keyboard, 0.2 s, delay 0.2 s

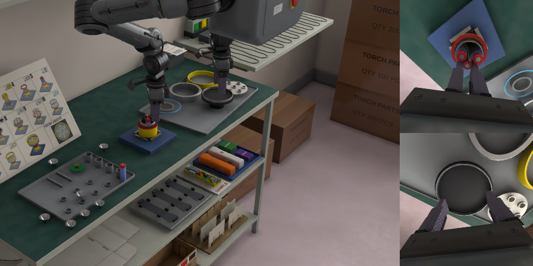R 120 1036 2036, 1 100 -1, -16 1 99, 78. L -115 1028 1769, -1 100 0, -18 0 98, 17. Base. Camera 1125, 2 53 85, 100 -4 0

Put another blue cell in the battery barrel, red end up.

L> z15
